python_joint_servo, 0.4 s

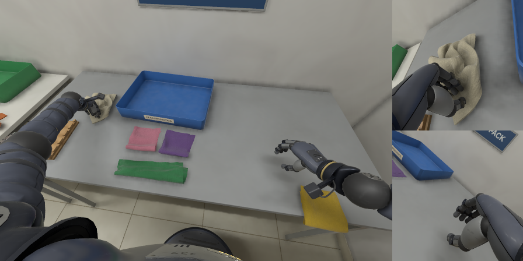R joints 68 84 -101 135 5 -28 78, 432 -235 149, 28 21 -94, 87 35 34, 36, tips 15 22 125, 21 72 125, 4 72 125, -13 73 122, -28 75 109. L joints 50 49 -48 34 57 -37 18, 617 640 17, 2 1 -100, -84 -55 -2, 12, tips 15 -34 123, 21 -61 126, 4 -60 126, -13 -61 122, -28 -63 110. Torso joints 788. Base. Head 10 52. Camera 124 13 642, 60 11 -79, 17 -98 0
right.servo_j([1.185, 1.473, -1.762, 2.357, 0.093, -0.496, 1.356])
right.gripper.move(0.036)
right.move_thumb(0.015, 0.022, 0.125)
right.move_index(0.021, 0.072, 0.125)
right.move_middle(0.004, 0.072, 0.125)
right.move_ring(-0.013, 0.073, 0.122)
right.move_little(-0.028, 0.075, 0.109)
left.servo_j([0.865, 0.860, -0.837, 0.589, 0.993, -0.651, 0.315])
left.gripper.move(0.012)
left.move_thumb(0.015, -0.034, 0.123)
left.move_index(0.021, -0.061, 0.126)
left.move_middle(0.004, -0.060, 0.126)
left.move_ring(-0.013, -0.061, 0.122)
left.move_little(-0.028, -0.063, 0.110)
torso.move(0.788)
base.move(0.000, 0.000, 0.000)
head.move(0.175, 0.909)

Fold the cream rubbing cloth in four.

right.servo_j([1.187, 1.471, -1.761, 2.358, 0.096, -0.501, 1.354])
right.gripper.move(0.035)
right.move_thumb(0.015, 0.022, 0.124)
right.move_little(-0.028, 0.076, 0.109)
left.servo_j([0.726, 0.983, -0.837, 0.854, 0.931, -0.676, 0.518])
left.gripper.move(0.013)
left.move_thumb(0.015, -0.033, 0.124)
left.move_index(0.021, -0.061, 0.125)
left.move_middle(0.004, -0.061, 0.126)
head.move(0.177, 0.909)
